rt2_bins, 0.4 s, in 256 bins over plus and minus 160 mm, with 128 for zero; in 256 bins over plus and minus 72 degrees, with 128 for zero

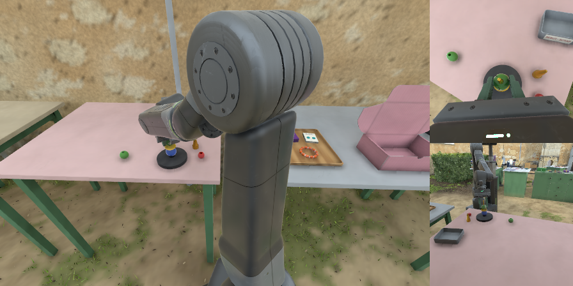R 377 423 91, 33 44 -83, 80 -60 0, 34. Base. Camera -90 35 510, 74 31 -59, 39 -92 0

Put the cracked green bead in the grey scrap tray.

0 128 128 144 128 128 128 187 128 128 128
